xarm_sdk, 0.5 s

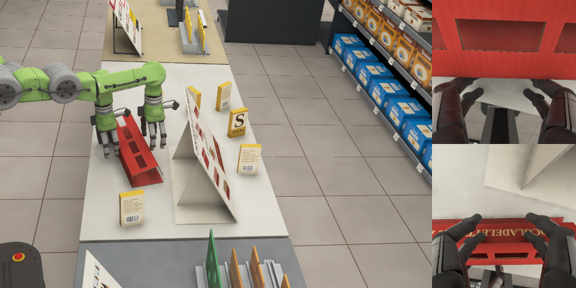R 647 -46 874, 3 0 -100, 5 -100 0, 72, tips 19 -44 146, 18 44 147, -18 44 147, -18 -43 146. L 502 16 821, 8 0 -100, 5 -100 1, 71, tips 18 45 147, 18 -42 146, -18 -44 146, -18 44 146. Base. Camera 250 -1498 1864, 34 76 -55, 93 -34 9
right.set_servo_cartesian([647.2, -45.9, 874.3, -179.9, -1.4, 2.9])
right.set_gripper_position(484)
right.move_thumb(18.8, -43.8, 146.4)
right.move_index(18.4, 44.0, 146.7)
right.move_middle(-18.4, 44.2, 146.7)
right.move_ring(-18.4, -43.3, 146.4)
left.set_servo_cartesian([501.7, 16.0, 821.1, 179.7, -4.3, 3.0])
left.set_gripper_position(481)
left.move_thumb(18.3, 45.4, 146.7)
left.move_index(18.4, -41.9, 146.5)
left.move_middle(-18.4, -44.4, 146.3)
left.move_ring(-18.4, 43.8, 146.1)
base.move(0.0, 0.0, 0.0)

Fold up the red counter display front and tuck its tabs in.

right.set_servo_cartesian([643.3, -45.5, 854.3, -179.9, 1.1, 3.3])
right.set_gripper_position(486)
right.move_thumb(18.4, -43.6, 146.7)
right.move_index(18.4, 44.3, 146.7)
right.move_middle(-18.4, 44.0, 146.5)
right.move_ring(-18.4, -45.6, 146.7)
left.set_servo_cartesian([508.1, 17.0, 817.5, 179.8, -2.4, 2.9])
left.set_gripper_position(479)
left.move_thumb(19.3, 45.4, 146.7)
left.move_index(18.4, -41.7, 147.3)
left.move_middle(-18.4, -43.9, 146.6)
left.move_ring(-18.4, 44.1, 146.7)
